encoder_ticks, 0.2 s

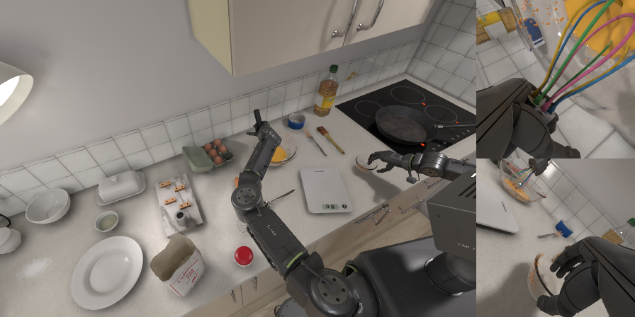R joints 71 82 -83 121 64 -26 20, 505 -265 56, 29 16 -94, 81 48 33, 34, tips 13 16 104, 17 63 105, 4 62 105, -11 63 102, -23 64 92. L joints 81 26 -80 62 36 -42 -34, 784 189 112, 72 56 -41, -51 83 23, 9, tips 13 -2 105, 17 -25 71, 5 -23 65, -7 -20 62, -14 -28 82. Torso joints 679. Base. Camera 10 398 836, 65 -11 -75, -20 -98 -4
2860,2982,1103,3425,2778,1748,2279,34,13,16,104,17,63,105,4,62,105,-11,63,102,-23,64,92,2970,2340,1138,2750,2459,1569,1657,9,13,-2,105,17,-25,71,5,-23,65,-7,-20,62,-14,-28,82,679,0,0,2048

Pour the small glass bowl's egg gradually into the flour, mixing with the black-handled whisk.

2939,2960,1129,3403,2920,1660,2185,34,12,15,105,17,62,105,4,62,105,-10,63,102,-23,64,92,2970,2351,1146,2798,2523,1505,1659,9,12,-3,105,16,-25,69,6,-24,64,-7,-20,60,-13,-27,81,679,0,0,2048
